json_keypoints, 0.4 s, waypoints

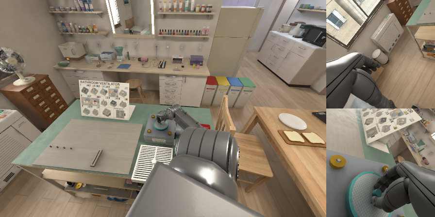R 367 -569 119, 4 -3 -100, 94 -34 4, 15, tips 12 23 104, 19 50 106, 5 51 105, -8 36 47, -18 35 43. L 383 415 421, 0 0 -100, -100 0 0, 81, tips 13 10 103, 18 -89 104, 3 -90 105, -11 -90 102, -24 -88 86. Base. Head -62 42. Camera 90 -74 757, 34 -66 -67, -89 -46 0
{"right": {"points": [362.5, -565.1, 238.7, 350.4, -562.6, 118.1, 383.1, -574.4, 119.6], "thumb": [11.9, 23.4, 103.8], "index": [19.0, 50.0, 105.6], "middle": [4.5, 51.5, 105.1], "ring": [-8.2, 35.8, 47.4], "little": [-18.2, 34.7, 42.7]}, "left": {"points": [383.6, 415.2, 540.5, 333.1, 415.1, 420.6, 433.7, 415.0, 420.5], "thumb": [12.6, 10.4, 103.3], "index": [17.7, -89.0, 104.3], "middle": [3.3, -89.5, 105.2], "ring": [-10.6, -90.1, 102.1], "little": [-23.7, -87.9, 85.7]}, "base": [0.0, 0.0, 0.000], "head": [-1.089, 0.732]}

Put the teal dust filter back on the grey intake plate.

{"right": {"points": [362.0, -564.6, 237.6, 336.1, -556.5, 116.2, 397.8, -578.9, 119.3], "thumb": [12.9, 5.3, 103.8], "index": [20.2, 64.1, 104.9], "middle": [5.5, 63.6, 105.2], "ring": [-8.1, 34.1, 53.6], "little": [-18.2, 33.7, 46.8]}, "left": {"points": [383.6, 415.2, 540.6, 333.2, 415.1, 420.6, 433.8, 415.0, 420.6]}, "head": [-1.087, 0.732]}
